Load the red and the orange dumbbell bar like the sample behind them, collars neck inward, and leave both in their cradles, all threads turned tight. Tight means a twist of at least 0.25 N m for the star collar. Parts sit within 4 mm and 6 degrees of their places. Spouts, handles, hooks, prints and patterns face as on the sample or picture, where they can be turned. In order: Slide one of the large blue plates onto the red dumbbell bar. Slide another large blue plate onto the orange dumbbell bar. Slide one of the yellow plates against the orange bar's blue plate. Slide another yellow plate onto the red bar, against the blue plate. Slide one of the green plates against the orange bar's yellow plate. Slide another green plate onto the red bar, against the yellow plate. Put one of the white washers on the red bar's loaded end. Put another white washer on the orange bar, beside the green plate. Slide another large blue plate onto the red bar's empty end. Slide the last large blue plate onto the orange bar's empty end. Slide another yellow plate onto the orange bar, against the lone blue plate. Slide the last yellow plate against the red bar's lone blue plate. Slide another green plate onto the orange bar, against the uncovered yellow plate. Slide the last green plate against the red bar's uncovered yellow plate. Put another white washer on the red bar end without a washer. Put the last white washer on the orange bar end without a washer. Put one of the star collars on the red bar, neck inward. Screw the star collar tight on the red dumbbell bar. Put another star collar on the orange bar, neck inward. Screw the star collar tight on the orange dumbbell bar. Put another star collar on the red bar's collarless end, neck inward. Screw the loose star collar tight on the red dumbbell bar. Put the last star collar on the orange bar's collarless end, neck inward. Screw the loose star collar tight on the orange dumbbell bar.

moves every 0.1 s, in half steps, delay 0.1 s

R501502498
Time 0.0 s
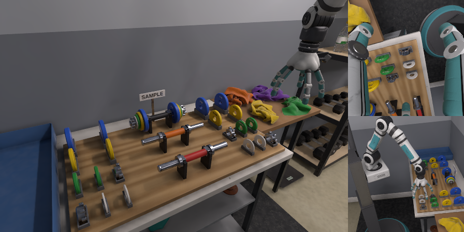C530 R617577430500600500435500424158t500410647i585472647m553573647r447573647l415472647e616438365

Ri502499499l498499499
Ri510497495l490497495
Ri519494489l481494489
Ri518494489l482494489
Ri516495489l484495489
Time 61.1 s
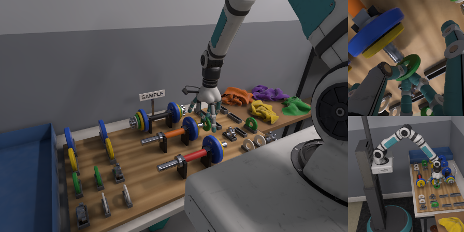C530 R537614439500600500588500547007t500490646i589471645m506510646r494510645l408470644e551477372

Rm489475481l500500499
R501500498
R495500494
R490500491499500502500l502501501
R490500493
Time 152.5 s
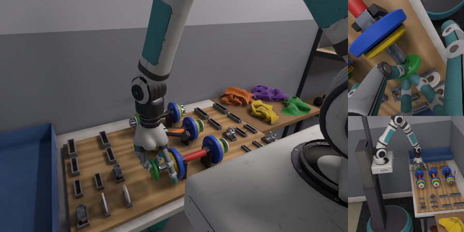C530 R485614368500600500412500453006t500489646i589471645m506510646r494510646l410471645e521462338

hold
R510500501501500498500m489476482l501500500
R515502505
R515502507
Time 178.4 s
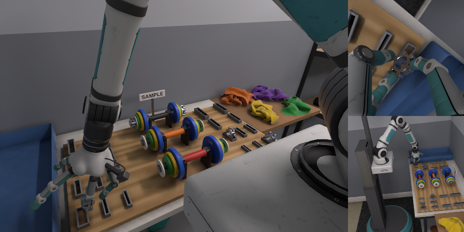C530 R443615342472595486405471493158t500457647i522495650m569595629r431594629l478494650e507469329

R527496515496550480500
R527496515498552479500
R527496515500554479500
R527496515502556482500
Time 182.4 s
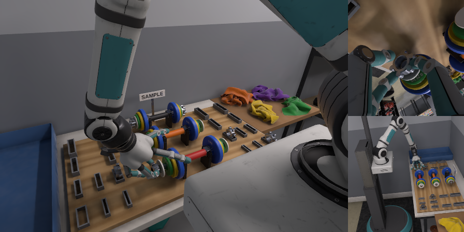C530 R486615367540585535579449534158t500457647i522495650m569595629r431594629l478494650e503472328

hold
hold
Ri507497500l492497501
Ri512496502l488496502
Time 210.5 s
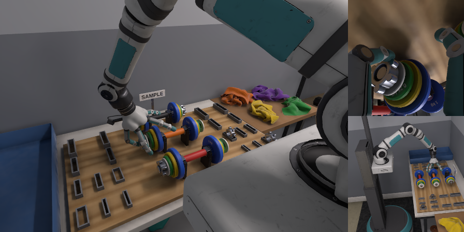C530 R475619413537591519580458543158t500457645i578475647m569595629r431594629l422475647e505490354

R526462464
R535486448
R540516437
R531542453t500498501
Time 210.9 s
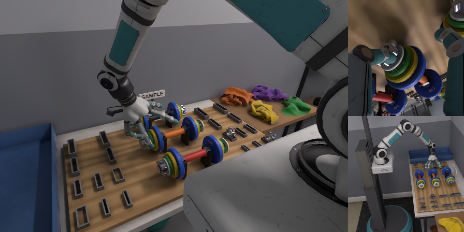C530 R478610408536591520581459542158t500462643i578475647m569595629r431594629l422475647e509481350

R519560479
R501558511
R484544537
R475518553
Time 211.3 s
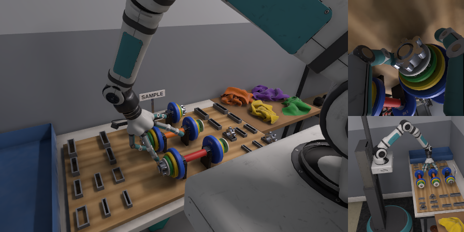C530 R482620403537591520580458543158t500461643i578475647m569595629r431594629l422475647e507484351

R473492559
R483466543
R494452519
R510452488
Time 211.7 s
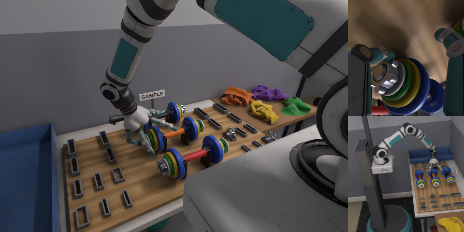C530 R477619414538591519580458543158t500456645i578475647m569595629r431594629l422475647e506490355

R525462466
R528480458
R527500460t500500501
R517506478
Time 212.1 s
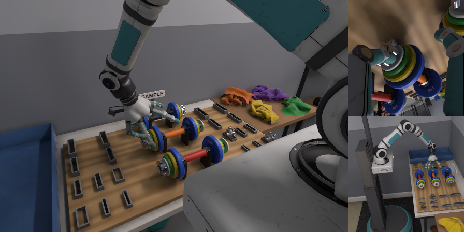C530 R479610410536591520581458542158t500461643i578475647m569595629r431594629l422475647e509481351

Rt500497501
hold
hold
R508512488
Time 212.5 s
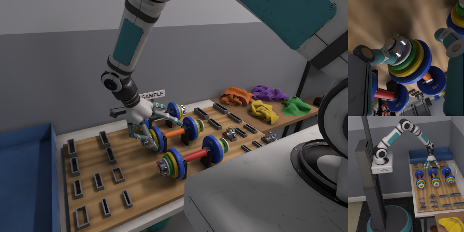C530 R481610407537591520580458542158t500461643i578475647m569595629r431594629l422475647e510479350

R512516481
R513522479
R512528483
R508532488
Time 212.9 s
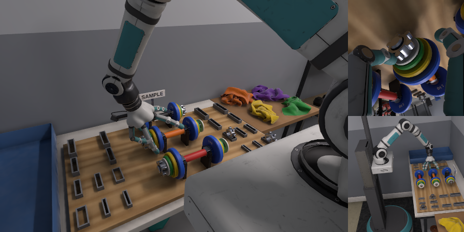C530 R483613404537591520580458543158t500462643i578475647m569595629r431594629l422475647e510479349

R504532495
R503530499
R504532501
R506532502
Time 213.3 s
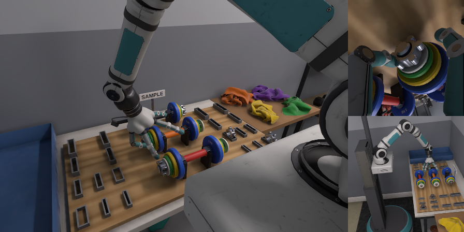C530 R482617403536591520580459543158t500467639i578475647m569595629r431594629l422475647e508481350

R508532502
hold
hold
R511526504
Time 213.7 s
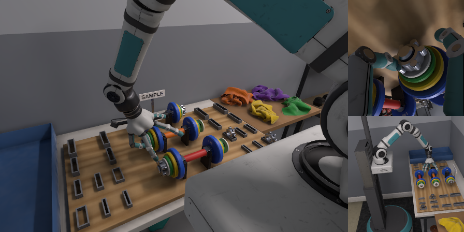C530 R481618403535592519581460543158t500471637i578475647m569595629r431594629l422475647e508483350

hold
R511522504
R511512504
R511500504
R512492502
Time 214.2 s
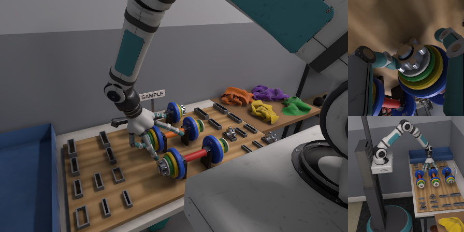C530 R482617403535592519581460543158t500468639i578475647m569595629r431594629l422475647e508482350

R511490497
R510492486
R509492478
R499490475
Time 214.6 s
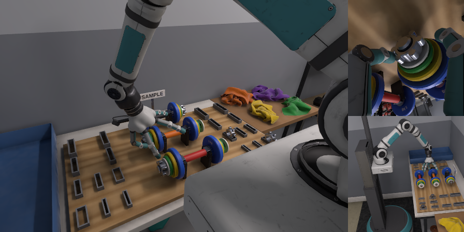C530 R484615401537591520580458543158t500459644i578475647m569595629r431594629l422475647e509480349

R491486476
R492478485498498499500
R503466497496494501500
R529448507489482501500
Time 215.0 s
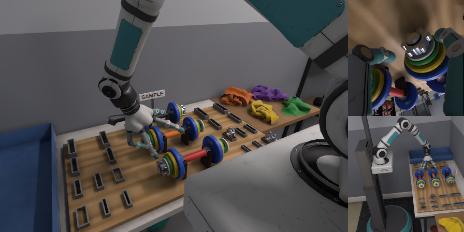C530 R482610398537591519579458544158t500459644i578475647m569595629r431594629l422475647e509477346

R555434513485468502500
R580444519480458504500
R595462523475452505500
R601478527475446505500
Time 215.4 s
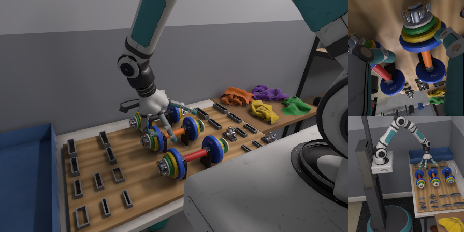C530 R495598401530594516566468568158t500459644i578475647m569595629r431594629l422475647e522465343

R599488526477444506500
R593494523480444504500
R586498520482444505500
R580500519483446507500
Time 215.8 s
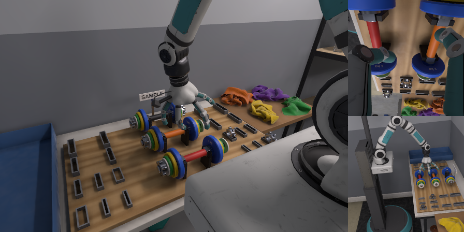C530 R516595406520597511532483593158t500459644i578475647m569595629r431594629l422475647e537458344

R578500518485446508500
R576502517487446508500
R572502516487446508500
R572502518488446511500
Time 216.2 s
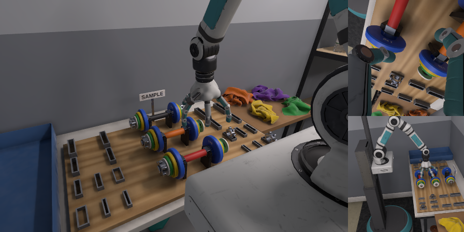C530 R532595410510599505492496600158t500459644i578475647m569595629r431594629l422475647e547456346

R571502520490446512500
R570502518492446512500
R571502516494446513500
R572502516494444513500
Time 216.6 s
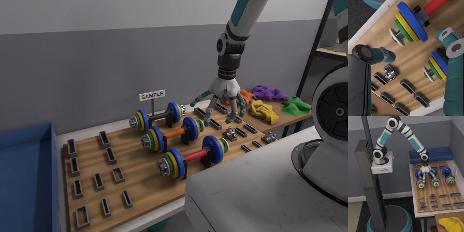C530 R547595414499600500453500588158t500459644i578475647m569595629r431594629l422475647e556456349

R574502519496444513500
R576502517498442514500
R580502519499440516500
R582504519500440519500
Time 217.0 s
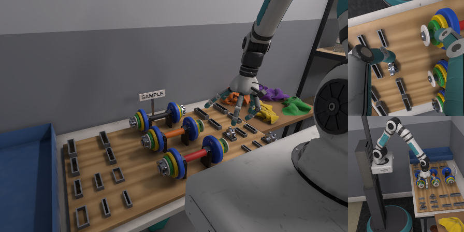C530 R564595418489599494421495561158t500459644i578475647m569595629r431594629l422475647e566459353

R588504521502438520500
R593508523504436520500
R599516525506436523500
R602524523507436523500
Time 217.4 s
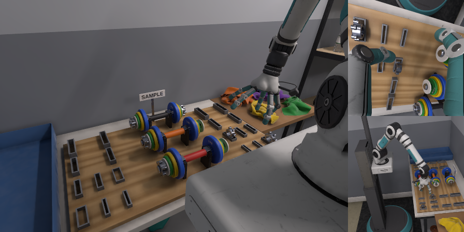C530 R583596423477597488404479518158t500459644i578475647m569595629r431594629l422475647e577465359

R598540522509440524500
R588556521512444523500
R567574514511452520500
R545580510510462516500
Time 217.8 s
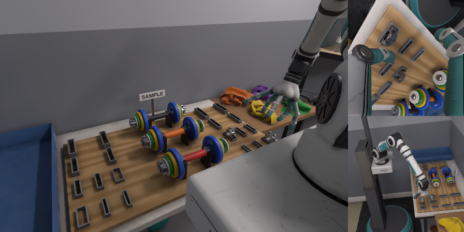C530 R603606428466592482411462474158t500459644i578475647m569595629r431594629l422475647e592480369

R522568505507476511500
R506546500505488506500
R501522498504494501500
hold
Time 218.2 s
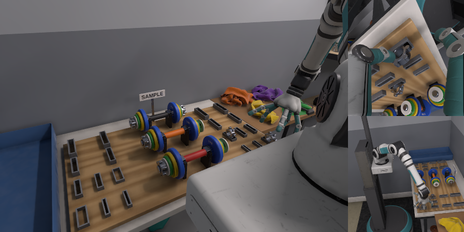C530 R608619429462590480420457458158t500459644i578475647m569595629r431594629l422475647e599494375

hold
hold
hold
R497500497
R495500496
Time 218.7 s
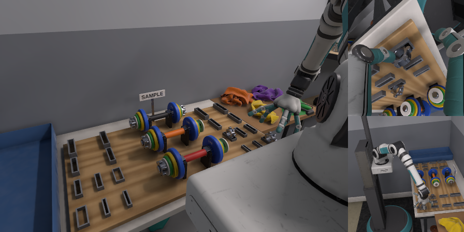C530 R608619429463591480420458457158t500459644i578475647m569595629r431594629l422475647e599494375

hold
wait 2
Rt500503500i488504502l511503501
Ri482506503l519506503
Ri482506503l519506503
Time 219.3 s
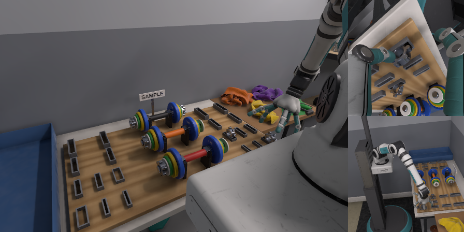C530 R607619428463591480420458457158t500459644i576475647m569595629r431594629l424476647e599494375

Ri482506501l518506501
Ri482506500l518506500
Ri482506499l518506499
Ri482506498l518506498
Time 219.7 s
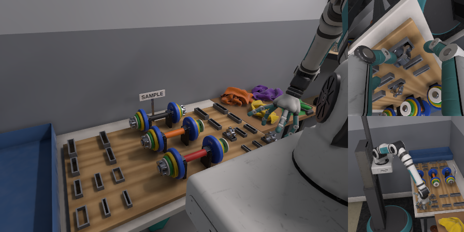C530 R607619428463591480420458457158t500461644i554483649m569595629r431594629l447483650e599494375

Rt500499501i485505497l515505497
Rt500498501
hold
Rt500497502
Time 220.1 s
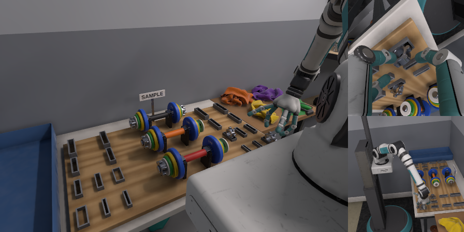C530 R607619428463591480420458457158t500461645i535489647m569595629r431594629l465489647e599494375

Ri499500500
R499502497t500498501
R499512497
R499522497
R501526498
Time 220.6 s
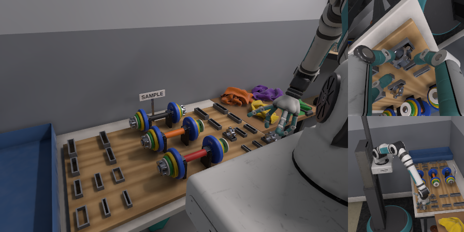C530 R607621428463591480420458457158t500458647i533489646m569595629r431594629l467489647e599494375

R501524498
R501516498
R499510497
hold
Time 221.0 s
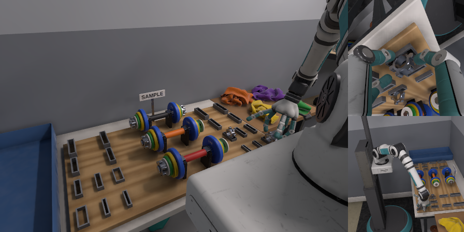C530 R607625428463591480420458457158t500457647i533489646m569595629r431594629l467489647e600498376

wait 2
Ri492502501l508502501
hold
Ri492503501l508502501
Ri492503501l508503501
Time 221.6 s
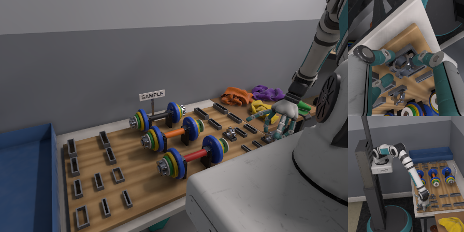C530 R607625428463591480420458457158t500457647i529490648m569595629r431594629l471491648e600498377

Ri491503500l509503500
Ri490503499l509503499
Ri489503497l510503497
Ri487503496l513504495
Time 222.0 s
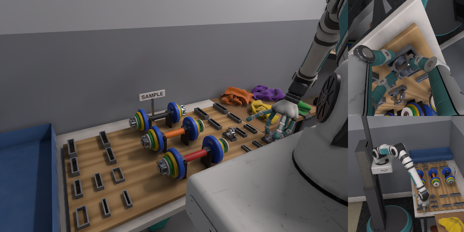C530 R607625428463591480420458457158t500458646i523493649m569595629r431594629l478493649e600498376

hold
Rl513502495
hold
hold
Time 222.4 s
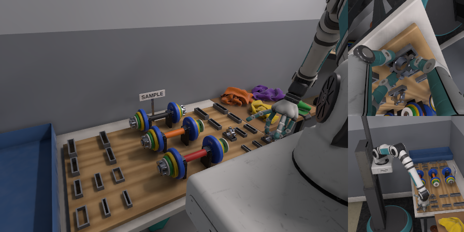C530 R607625428463591480420458457158t500457646i522495650m569595629r431594629l479495649e600498377

R501486498
R497470495
R481456488499500502500
R458452479
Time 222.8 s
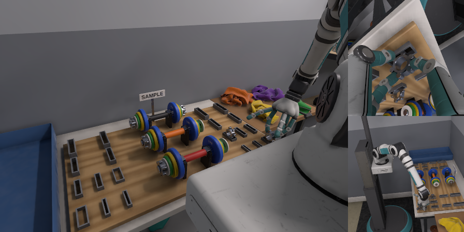C530 R607622428463591480420458457158t500457646i522495650m569595629r431594629l479495649e599495376

R432460469497500503500
R412474460496500505500
R405488456496500507500
R404494453496500507500
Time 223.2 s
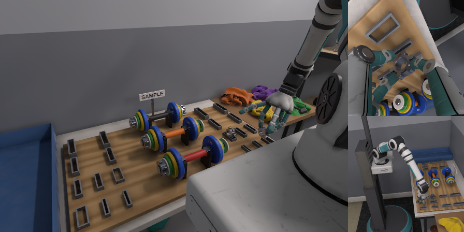C530 R593614422460589479421455458158t500457646i522495650m569595629r431594629l479495649e592484372

R404498453498500508500
R405500456498500508500
R409502457496500507500
R416502459
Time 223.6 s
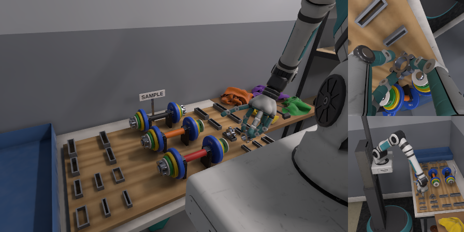C530 R572613412456587477423450459158t500457646i522495650m569595629r431594629l479495649e583478370

R440506471499500504500
R465508483
R486508491
hold
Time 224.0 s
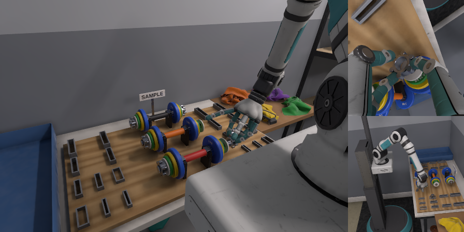C530 R558614406454585475425448460158t500457646i522495650m569595629r431594629l479495649e577475370

R501500498
hold
R499500497
R494502494502500501500
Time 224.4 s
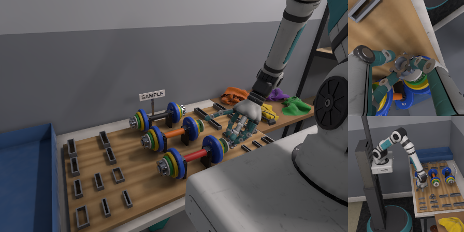C530 R557614406454585475425448460158t500457646i522495650m569595629r431594629l479495649e577476370

R486504491503500503500
R486502491
R490502493
R492500493
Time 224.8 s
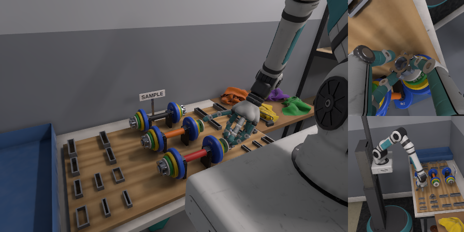C530 R555615405453585476425447459158t500457646i522495650m569595629r431594629l479495649e576475370

R494500494
R495500496497500497500
R496502499493500496500
R495502503483500493500
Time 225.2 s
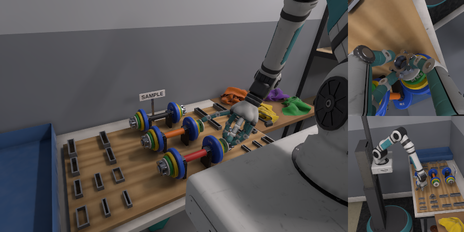C530 R554615404454585476425448460158t500457646i522493650m569595629r431594629l479493649e575475370

R494502505475500486500
R492502506472500483500
R494504505473500485500
R501502504483500493500
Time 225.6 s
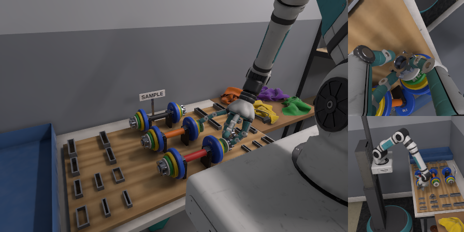C530 R553615405461584462420449468158t500457646i522492651m569595629r431594629l479493649e572479374

R505502504
R507500504
R509500505
hold
